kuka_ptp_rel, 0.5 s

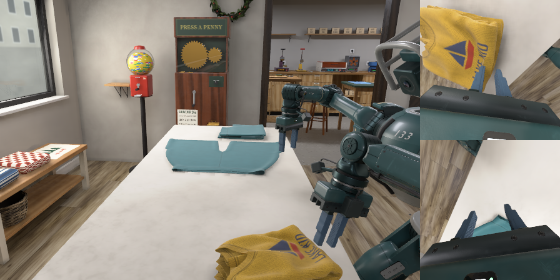R joints 125 69 -107 122 -72 97 -82, 356 -288 944, 1 0 -100, 71 71 0, 62. L joints 116 74 -102 137 -91 91 -9, 355 281 909, 25 8 -96, -91 -31 -27, 23. Torso joints 267. Base. Camera 549 890 1296, 9 -96 -27, -100 -9 0

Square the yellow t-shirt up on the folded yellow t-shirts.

L: PTP_REL {A1 2.70, A2 -2.94, A3 3.87, A4 -7.75, A5 12.81, A6 6.17, A7 -3.88}
L: GRIP(20.0)
